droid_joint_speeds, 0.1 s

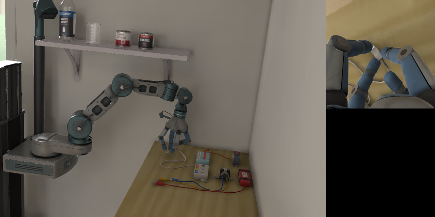R joints 2 -16 34 69 1 84 -8, 644 95 42, -13 -3 -99, 93 36 -13, 35, tips 0 -33 157, 14 0 160, 0 21 124, -14 0 159. Torso joints 424. Base. Camera 801 -1598 678, -12 96 -25, 99 15 9

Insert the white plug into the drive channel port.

[0.12, -0.18, -0.40, 0.53, 0.08, -0.70, 0.40, 0.78, 0.000, 0.000, 0.000, 0.000, 0.000, 0.000, 0.000, 0.000, 0.000, 0.000, 0.000, 0.000, 0.008, 0.000, 0.000, 0.00]
